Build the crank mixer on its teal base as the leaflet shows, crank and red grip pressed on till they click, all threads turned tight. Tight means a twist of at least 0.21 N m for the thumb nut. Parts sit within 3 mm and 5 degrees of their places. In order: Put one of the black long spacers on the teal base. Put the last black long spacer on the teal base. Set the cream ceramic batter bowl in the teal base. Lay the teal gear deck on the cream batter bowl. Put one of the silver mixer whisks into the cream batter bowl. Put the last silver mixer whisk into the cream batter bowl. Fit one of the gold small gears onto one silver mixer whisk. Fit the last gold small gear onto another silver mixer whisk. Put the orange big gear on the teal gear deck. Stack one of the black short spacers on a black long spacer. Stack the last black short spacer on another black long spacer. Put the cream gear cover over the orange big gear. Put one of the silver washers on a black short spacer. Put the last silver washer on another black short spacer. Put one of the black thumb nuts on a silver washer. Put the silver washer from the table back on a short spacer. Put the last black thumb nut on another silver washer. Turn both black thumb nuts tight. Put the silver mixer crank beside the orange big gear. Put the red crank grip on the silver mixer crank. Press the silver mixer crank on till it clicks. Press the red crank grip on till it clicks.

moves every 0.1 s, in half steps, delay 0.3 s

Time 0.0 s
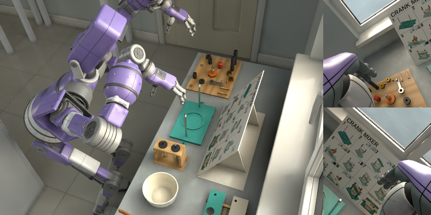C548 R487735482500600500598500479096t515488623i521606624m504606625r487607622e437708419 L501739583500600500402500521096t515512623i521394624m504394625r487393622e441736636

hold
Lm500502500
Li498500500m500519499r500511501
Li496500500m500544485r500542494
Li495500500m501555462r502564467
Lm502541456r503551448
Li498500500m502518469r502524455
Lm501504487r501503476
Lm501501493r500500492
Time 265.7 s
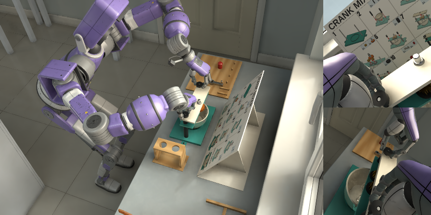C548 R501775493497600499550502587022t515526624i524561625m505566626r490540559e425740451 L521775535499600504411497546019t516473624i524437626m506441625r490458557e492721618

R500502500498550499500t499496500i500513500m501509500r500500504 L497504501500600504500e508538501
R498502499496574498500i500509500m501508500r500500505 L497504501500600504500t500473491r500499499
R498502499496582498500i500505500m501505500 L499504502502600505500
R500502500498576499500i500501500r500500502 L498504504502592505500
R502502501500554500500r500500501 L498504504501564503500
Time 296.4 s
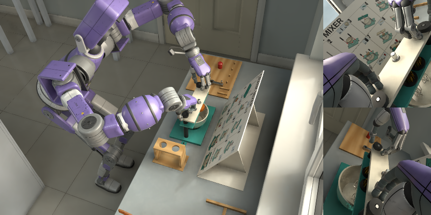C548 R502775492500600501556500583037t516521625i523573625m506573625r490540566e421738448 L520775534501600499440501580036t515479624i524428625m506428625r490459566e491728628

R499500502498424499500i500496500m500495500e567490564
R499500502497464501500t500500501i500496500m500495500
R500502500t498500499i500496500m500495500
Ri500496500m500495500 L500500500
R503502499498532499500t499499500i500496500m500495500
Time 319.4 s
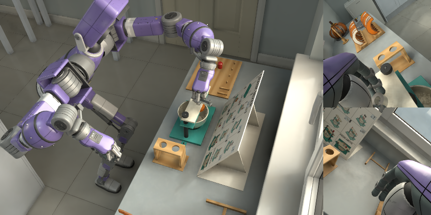C548 R432753431500600500595500469040t515519624i523574625m506574625r490540566e347746445 L517768506500600500541500591017t515470624i524440625m506437625r490457556e494732589

L500502511497500497500
L499502513497500497500
L501502513497500497500
L500502511497500497500
L500502511497500497500
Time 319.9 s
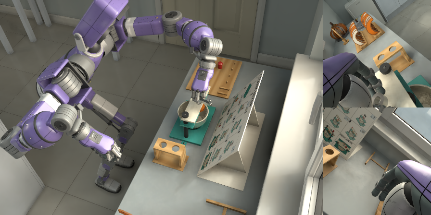C548 R432753431500600500595500469040t515519624i523574625m506574625r490540566e347746445 L517768508501600499541501591017t515471624i524440625m506437625r490457556e495733591

L498504510
L500508506498500499500
L499510502
L500512500
L500512500
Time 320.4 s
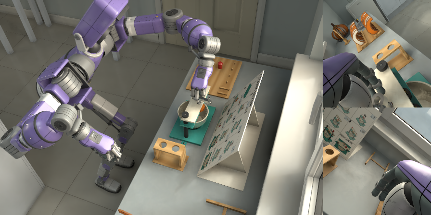C548 R432753431500600500595500469040t515519624i523574625m506574625r490540566e347746445 L517769511503600497541502591017t515471624i524440625m506437625r490457556e496733597

L500512500
L500512500
L500512500
L500510500
L500506500
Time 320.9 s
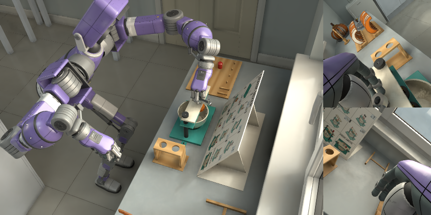C548 R432753431500600500595500469040t515519624i523574625m506574625r490540566e347746445 L517772511503600496541502591017t515471624i524440625m506437625r490457556e496735598

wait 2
Lt501493498i499504499m500504499
Lt501500500i500501500m500501500
Lt500501500i500499500m500499500
Lt500501500i500498500m500498500
Lt500502500i500497500m500497500
Lt500502500i500497500m500497500
Lt500505500i500493500m500495500r500501504
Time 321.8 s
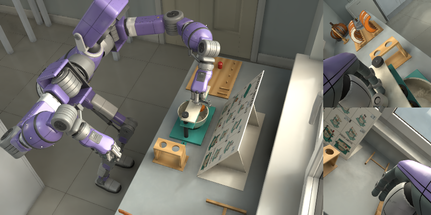C548 R432753431500600500595500469040t515519624i523574625m506574625r490540566e347746445 L517774511504600496541502591020t515472624i524439626m506436625r490457556e496736598

Lt500503500r500502506
Lr500503507
Lr500501505
L500488500t501503500i500496500m500497500r500500504
L500464500
